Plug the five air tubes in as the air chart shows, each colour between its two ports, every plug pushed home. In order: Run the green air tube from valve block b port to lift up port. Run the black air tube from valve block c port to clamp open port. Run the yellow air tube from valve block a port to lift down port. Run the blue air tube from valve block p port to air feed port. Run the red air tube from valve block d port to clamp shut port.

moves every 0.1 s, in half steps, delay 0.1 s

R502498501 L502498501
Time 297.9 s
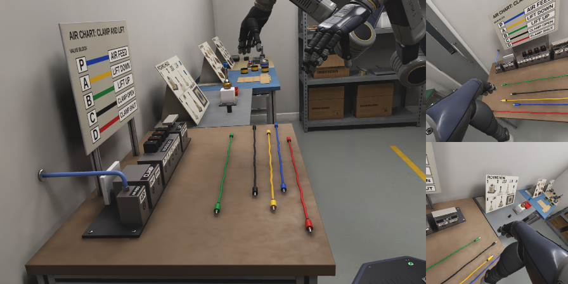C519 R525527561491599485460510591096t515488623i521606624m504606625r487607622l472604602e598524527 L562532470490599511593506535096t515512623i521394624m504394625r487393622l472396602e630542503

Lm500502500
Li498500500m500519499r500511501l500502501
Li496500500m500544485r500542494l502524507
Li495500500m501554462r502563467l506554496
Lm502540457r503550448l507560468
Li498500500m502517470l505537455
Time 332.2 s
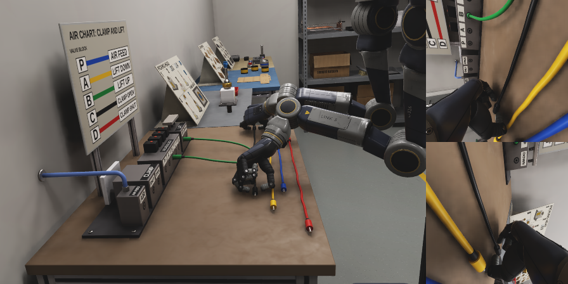C519 R529608600503571570401494510014t516525606i518564608m506543574r490540566l478539560e626586541 L515608462498572431599494490014t517474607i518435607m506457574r490460566l479461560e605585452

Rt501504500i500495500 Li500504501
Rt501504500i500495500 Lt500497499i500505500
R502504499t502504500i501495500 Lt500497499
Rt501504501i501495500 Lt500496500i500505500
Rt501504501i501495500
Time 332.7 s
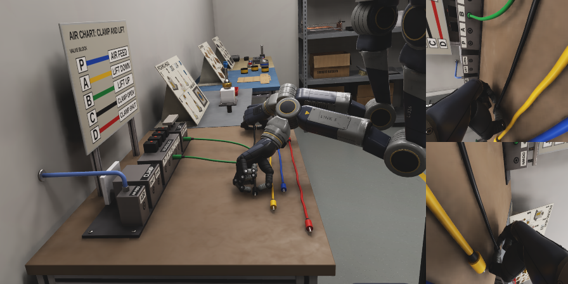C519 R529608600503571570401494510005t517531606i518558608m506543574r490540566l478539560e626586541 L514608462497572431599494490006t517469606i518440607m506457574r490460566l479461560e605585453

Rt501500500i500499499 Lt500497500i500504501
Rt501506496i501493495m500500499r500500499l501501499 Lt500501499i500500501
Rt502513493i503486491m500500497r500500497l501500497 Lt501494497i501506497m500500499r500500499l500500499
Rt503518491i504483489l501500497 Lt502487493i503512493m500500497r500500497l500500497
Rm500500497r500500497l501500497 Lt502483491i503517490l501500497
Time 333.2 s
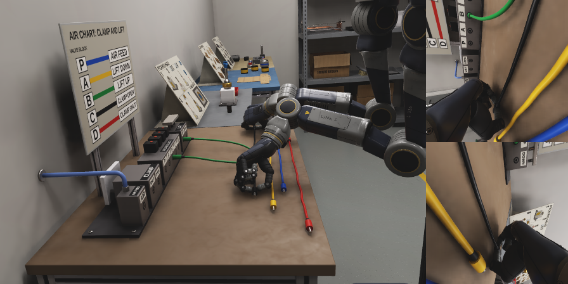C519 R529608600503572570401494510002t517533606i518558608m506543572r490540564l479539558e626586541 L515608462497572431599494490003t518466606i518441607m506457573r490460565l479461559e605585453

Rt503518490i504481488m500500497r500500497l501501497 Lm500500497r500500497
Rm500500497r500500497 Lt502483491i501518490m500500497r500500497l501499498
Rm500500497r500500497l500500498 Lm500500497l500500498
Rm500500497r500501497l500500498 Lt502483490m500500497r500500497l500500498
R502502499 L502504499i503518488m500500497r500500497l500500498
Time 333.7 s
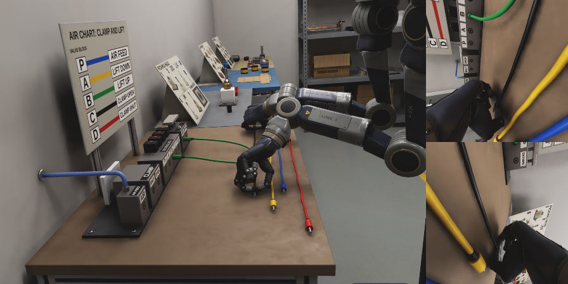C519 R529608600503572570401494510002t517533606i519557608m506544567r490540559l479540554e626586541 L515608462497573431599494490002t518466606i519442608m506456568r490460561l479460555e605585453

R502492499t503518489m500500497r500501498l500501498 L502494499
R501478496 L502480501m500500497r500499498l500499498
R502458492500498500500t503516490i504482488m500501498r499501498 L503458503500504500500t502484490i503516489r500499498l500499498e502494517
R505448489500492500500t502512493i503486491m500501498l500501499 L507448504500508500500t501489493i501512492m500499497
R506460485500480500500t501508496i502490494 L510462503502518501500t501493496i501509495r499499498l500499498
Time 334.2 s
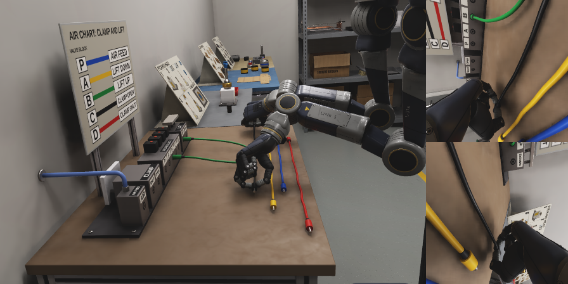C519 R529602599502572570401495509002t518533607i518557609m507544564r490541557l479541551e625586541 L515602463497572431599493488002t518466606i518442608m506456564r490459557l479459552e605584455

R507480481501470498500m500501499r500502499l500501499 L509480496502530501500i502508495l500499499
R505484472501466498500 L507486491502534501500r500498499
R503478466498464499500t501509495i502489494 L506482487504534501500m500499500r500498500
R501470459498464499500t501508495i502490494 L506474485504534499500
R501464452499466498500t501509495i502489494 L505466483504534499500t500491496i501509495
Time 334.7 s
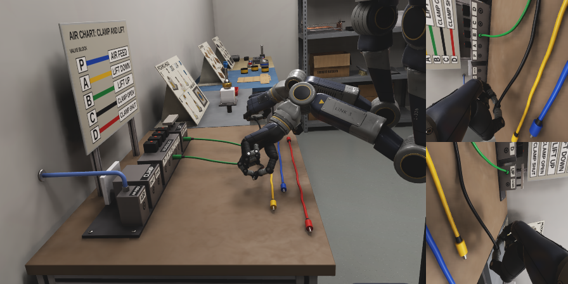C519 R529595592483572567402496479003t517533607i519557609m506545562r490543555l478542550e631585542 L516596461477574437592494460003t518466606i519442608m506455562r490457556l478458551e609586441

R496458445499466498500t501508495i501490494 L501460482504534501500
R490454439498464499500t501509495i500489493 L497456481502534501500t501489495i502511494
R481456435498464499500 L489456480502534499500t501491496i502509495
R469458431499466498500t501511494i503487492 L480458484504536499500t501489494i502511493
R456466428499466498500t501510494i503488493 L468464487504536501500t501488493i502513492
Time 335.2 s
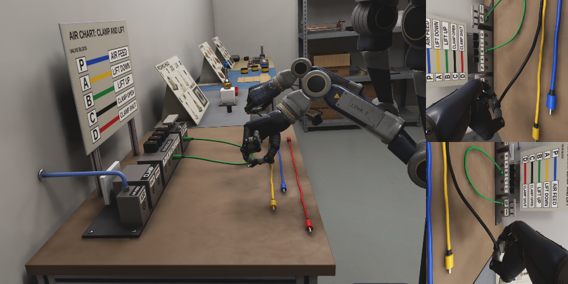C519 R525584576462573557415497448003t518533607i518557609m506545562r490543555l478542550e624586540 L513584457459576450574495432003t518466606i519442608m506455563r490457556l478458551e609586440

R448474426499466498500t500508495i502490494 L458472488504534501500t501486492i503514491
R442486424498466499500t501510495i501488493e430498475 L450482493502534501500t501484491i503516490
R438494423498466499500t502511494i499487491e435494474 L445490497502536501500t502482489i504517488
R439500421498466499500t502507496i500490494 L446498502504536501500
R440502423498468499500t502508495i499489493 L445502505504534501500t502481489i504519488
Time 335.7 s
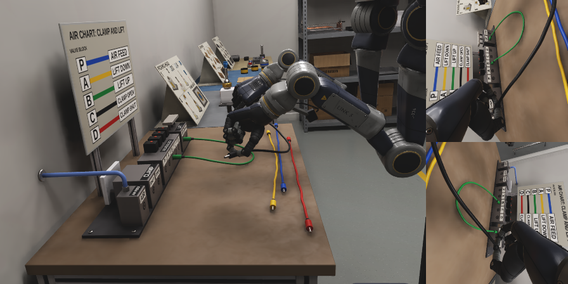C519 R508579554447574542436497423003t517534606i519557609m506545562r490543555l478542550e606585535 L499579456445577469547498412003t518466606i519442608m506455563r490457556l478458551e595583457

R441506421499468498500t502508496i502490494 L445506512503534503500e432474537
R441506421498468499500t501510495i502488493 L446508516503536503500e430470528
R440508423498468499500t501512493i503486491 L446510523502536501500
R440510423498468499500t501514492i502485490 L446510529502536501500
R439514429498466499500t502516491i504483489 L448514529504534501500
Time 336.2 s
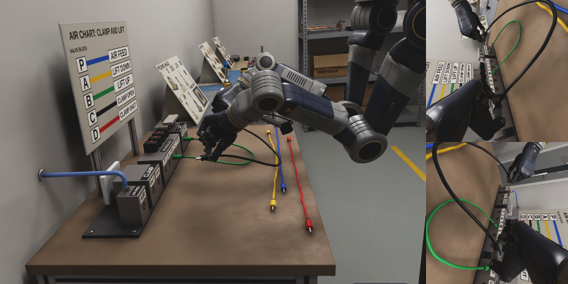C519 R491581532439575523462497408003t518533607i518557609m506545562r490543555l478542550e591580530 L483582462437577491515501401003t518467607i518443608m506455563r490457556l478458551e576575463

R440516440498466499500t502517489i504482487 L447516525504534501500
R446518456498468499500t502518488i505481486 L450520522502532501500
R452520472500472500500 L455520514502526501500
R462518486499482502500e461474498 L466518509502516501500
R474514495 L478512506
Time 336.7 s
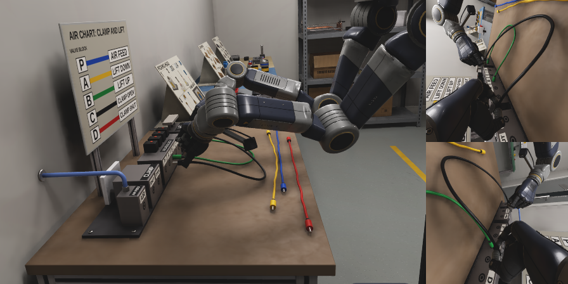C519 R475587518435576505490497401003t519533607i518557609m506545562r490543555l478542550e577572529 L469587468438577511487503401003t518467607i518443608m506455563r490457556l478458551e562567460

R488510499t501517490i504482488 L487508503t501482489i504517488
R494504500500500500500t500512493i503486492 L494504500500502500500t500486492i503513491m500500499r500499499
Rt499508495i502490494m500500499 Lt500491495i502509494
R499500502 L500500500
Rm500499500
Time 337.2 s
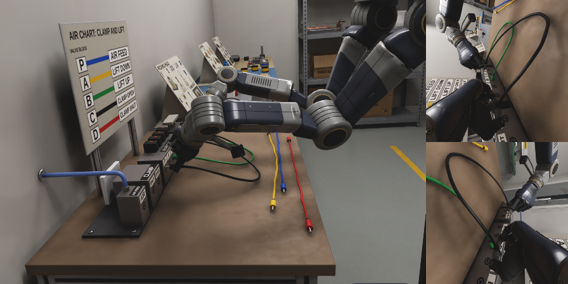C519 R471589517435576503491497400003t518533607i518557609m506545562r490543555l478542550e575571529 L466589469438577513484504401003t518467607i518443608m506455562r490456555l478458551e560566460

Rm500500501 Lm500500501
hold
L502498501
hold
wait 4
R502502501 L502500501
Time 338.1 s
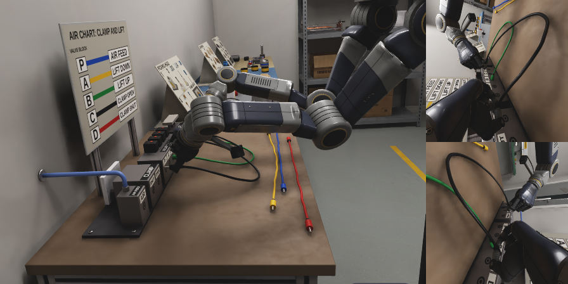C519 R471589518435576503491497400003t518533607i518557609m506545563r490543555l478542550e575571529 L465589469438577513485504401003t518467607i518443608m506455563r490456555l478458551e560566460

R501506502 L502504501
R501512504 L501512498
R498518506499500498500 L497518497
R494524507 L495524496
R492526506501498498500 L493526496
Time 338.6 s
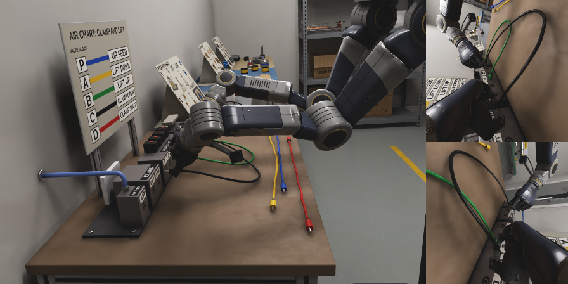C519 R470594519436577503491496400003t518533607i518557609m506545563r490543555l478542550e575571530 L464593468438577513485504401003t518467607i518443608m506455563r490456555l478458551e560566459

R492524506501498498500 L493522496
R494518507499500498500 L494516498
R495510505499500498500 L494510500
R496504501 L496504501501500498500
R498500501 L498500499
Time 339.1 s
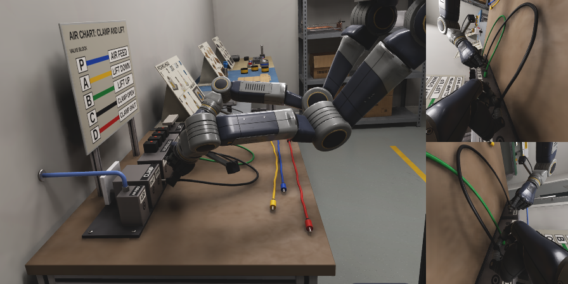C519 R468598520438578502492496400003t518533607i518557609m506545563r490543555l478542550e572570531 L462598468438578513485504401003t518467607i518443608m506455563r490456555l478458551e558565457

L500500500
R500498500
hold
hold
hold
L502498501499502502500
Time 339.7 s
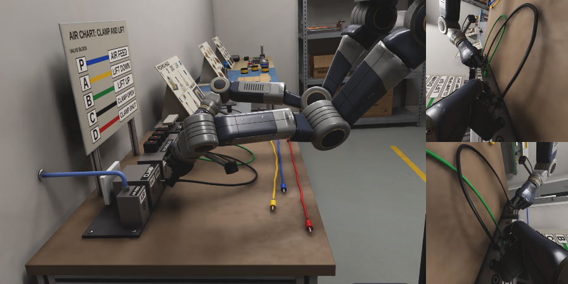C519 R467598520438578502492496400003t518533607i518557609m506545563r490543555l478542550e572569531 L462598468439578513485504401003t518467607i518443608m506455563r490456555l478458551e558565457

L502498501499504504500t499491496i502510494
R500498500 L501498498e493492502
R498498499 L498498499e491492504
R496498501 L498498501
R496500501 L498500501
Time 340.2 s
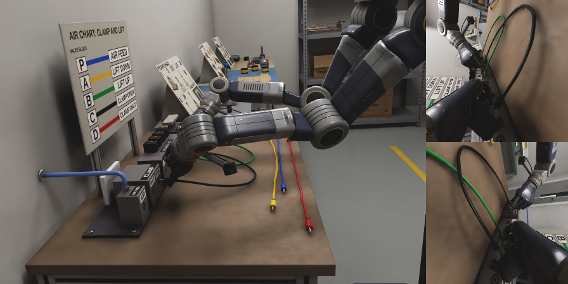C519 R467598520438578502492496400003t518533607i518557609m506545563r490543555l478542550e571569531 L461598468438577514483503402003t517467607i518443608m506455563r490456555l478458551e557564457

R498498501 L496498501
R500498500
R500498500
hold
hold
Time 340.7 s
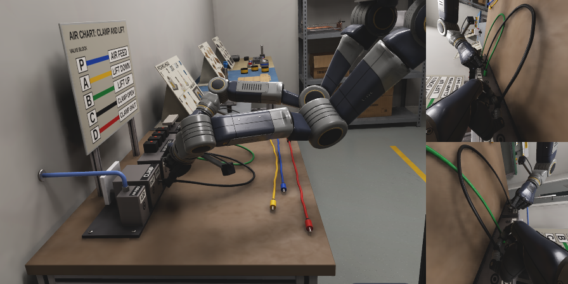C519 R466598520438578502492496400003t518533607i518557609m506545563r490543555l478542550e571568531 L460598468438577514483503402003t517467607i518443608m506455563r490456555l478458551e556564457

hold
hold
L501498502
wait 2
L501498502t501488494i503512492r500501500
R500498500 L499498502t501486493i503514491
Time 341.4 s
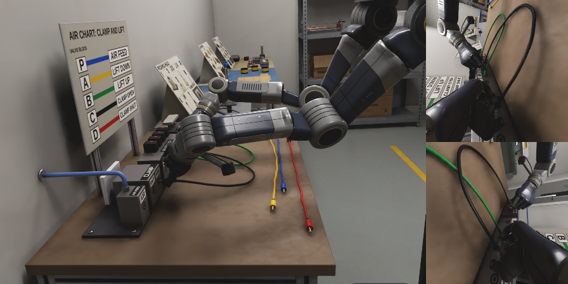C519 R466598520438578502492496400003t518533607i518557609m506545563r490543555l478542550e571568531 L460598468438577513483503402003t517467607i518443608m506455563r490456555l478458551e556564457

R498498501 L497498503t501484491i503515489
R495498503 L496498501499502502500t501482490i504517488
R493498504t499510494i503487492 L494498500t501480489i504518487
R488498505501500502500t499512493i503486491 L491498502501500502500
R486500505t499513492i503484490 L487498501
